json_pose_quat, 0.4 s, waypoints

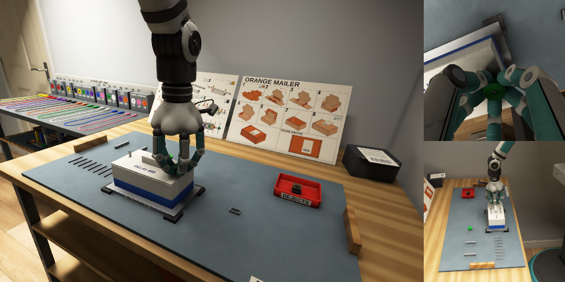R 543 -91 106, 0 0 -100, -100 -4 0, 20, tips 0 -18 147, 18 -6 147, 11 15 147, -10 15 147, -18 -5 146. Base. Camera 166 -254 338, 90 21 -38, 25 -97 5
{"arm": {"position": [0.543, -0.091, 0.106], "rotation": [0.001, 0.720, -0.693, 0.000], "gripper": 0.020, "thumb": [0.000, -0.018, 0.147], "index": [0.018, -0.006, 0.147], "middle": [0.011, 0.015, 0.147], "ring": [-0.010, 0.015, 0.147], "little": [-0.018, -0.005, 0.146]}, "base": [0.000, 0.000, 0.000]}

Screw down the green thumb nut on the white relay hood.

{"arm": {"position": [0.544, -0.091, 0.106], "rotation": [0.002, 0.810, -0.587, 0.000], "gripper": 0.025, "thumb": [0.000, -0.021, 0.147], "index": [0.021, -0.007, 0.147], "middle": [0.012, 0.017, 0.146], "ring": [-0.012, 0.017, 0.147], "little": [-0.021, -0.006, 0.146]}}
